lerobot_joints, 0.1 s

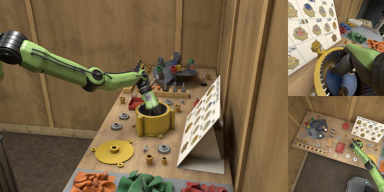R joints 30 48 36 -92 140, 334 -714 73, 8 -36 -93, -97 -23 0, 5, tips 15 32 124, 16 59 126, 7 46 63, -10 43 56. Torso joints 735. Base. Camera -887 -808 782, 89 13 -44, 13 -99 -2
{"j1.pos": 30.1, "j2.pos": 48.2, "j3.pos": 36.5, "j4.pos": -91.7, "j5.pos": 139.8, "grip.pos": 5, "thumb_x.pos": 15.3, "thumb_y.pos": 32.2, "thumb_z.pos": 124.4, "index_x.pos": 16.0, "index_y.pos": 59.4, "index_z.pos": 126.0, "middle_x.pos": 6.7, "middle_y.pos": 45.5, "middle_z.pos": 63.1, "ring_x.pos": -9.9, "ring_y.pos": 43.0, "ring_z.pos": 55.7, "t1.pos": 735.1, "forward.pos": 0.0, "left.pos": 0.0, "turn_left.pos": 0.0}

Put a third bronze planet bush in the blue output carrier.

{"j1.pos": 30.0, "j2.pos": 48.1, "j3.pos": 36.4, "j4.pos": -91.3, "j5.pos": 139.8, "grip.pos": 0, "thumb_x.pos": 17.0, "thumb_y.pos": 43.4, "thumb_z.pos": 121.4, "index_x.pos": 17.5, "index_y.pos": 48.7, "index_z.pos": 122.7, "middle_x.pos": 6.6, "middle_y.pos": 44.7, "middle_z.pos": 63.7, "ring_x.pos": -9.9, "ring_y.pos": 43.0, "ring_z.pos": 55.6, "t1.pos": 735.1, "forward.pos": 0.0, "left.pos": 0.0, "turn_left.pos": 0.0}
